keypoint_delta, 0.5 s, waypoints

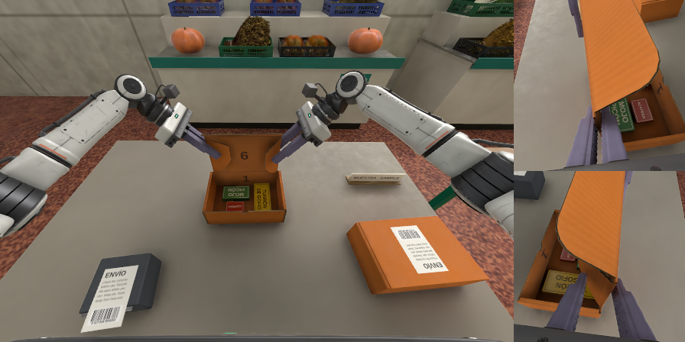R 59 383 417, -64 77 -4, -4 2 100, 38. L -128 384 424, 67 74 -1, -1 -1 -100, 7. Base. Head 0 48. Camera 555, 0 74 67, 100 0 0

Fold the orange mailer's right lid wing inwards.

R492504511492494530495493470 L501502500498500505498500496
